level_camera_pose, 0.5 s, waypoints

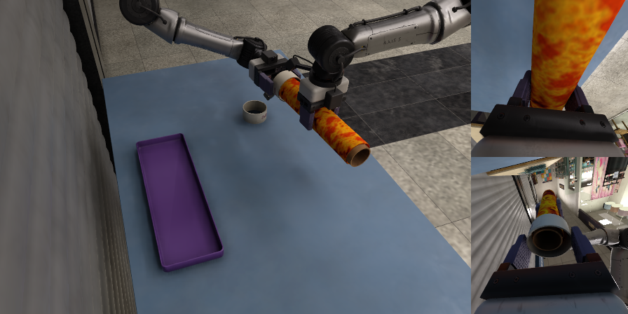R 122 542 860, 44 0 -90, 90 0 44, 70. L 189 545 716, 0 100 0, 90 0 44, 54. Camera 706, 0 68 73, 100 0 0
R530636465544500410590500544070 L547636429500600500590500544054

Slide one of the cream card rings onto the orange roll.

R536636453544500410590500544068 L547636429500600500590500544051
